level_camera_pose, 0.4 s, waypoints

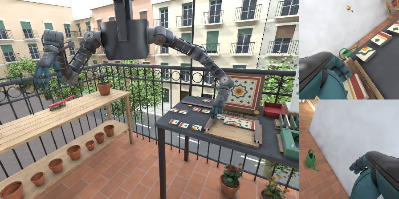R -460 158 693, 0 100 0, -8 0 -100, 96, tips 15 -12 123, 21 106 124, 4 106 125, -13 107 122. L 398 470 860, 0 100 0, 61 0 79, 50, tips 15 -13 125, 23 -78 125, 6 -78 125, -10 -43 56. Base. Camera 533, -2 36 93, 100 6 0
R385540423500600500492500400096t500500500i500500500m500500500r500500500 L600617465500600500561500579050t500500500i500500500m500500500r500500500 B500500500

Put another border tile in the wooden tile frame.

L603618463500600500556500583036t501483498i499509499m500508498
